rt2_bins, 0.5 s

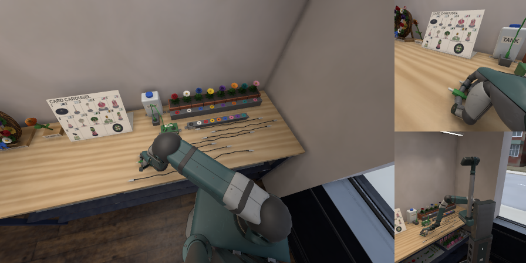R 281 602 -1, -26 54 -80, 87 50 6, 2, tips 18 33 106, 19 58 108, 7 44 65. Base. Head 10 57. Camera 9 185 893, 53 9 -84, 17 -99 0

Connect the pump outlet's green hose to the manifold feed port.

0 131 129 129 149 151 108 255 128 128 128 128 128 128 128 128 128 128 128 128 128 128
